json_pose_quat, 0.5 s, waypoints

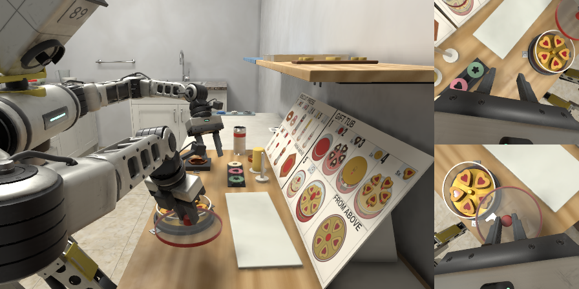R 398 -88 81, 24 35 -91, 82 -58 0, 22. L 467 214 120, 22 -45 -87, -89 -45 0, 46. Base. Camera 424 -673 424, 6 95 -29, 100 -7 0
{"right": {"position": [0.398, -0.088, 0.081], "rotation": [0.100, -0.867, -0.449, -0.191], "gripper": 0.022}, "left": {"position": [0.467, 0.214, 0.120], "rotation": [0.136, 0.823, -0.506, 0.220], "gripper": 0.046}, "base": [0.000, 0.000, 0.000]}

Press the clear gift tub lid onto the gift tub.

{"right": {"position": [0.383, 0.027, 0.077], "gripper": 0.000}}
